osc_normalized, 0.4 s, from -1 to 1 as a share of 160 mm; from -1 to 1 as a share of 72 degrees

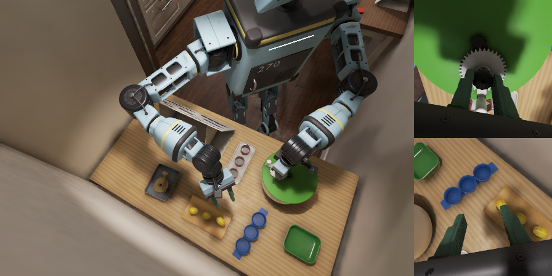R 499 -399 204, 56 7 -83, 13 -99 0, 50. L 451 -142 159, 0 0 -100, 44 -90 0, 27. Base. Camera 617 -449 1047, -41 8 -91, 34 94 -7

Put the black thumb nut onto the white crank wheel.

[0.000, 0.000, 0.000, 0.000, 0.000, 0.000, 0.09, 0.000, 0.000, 0.000, 0.000, 0.000, -0.638, 1.00, 0.000, 0.000, 0.000]
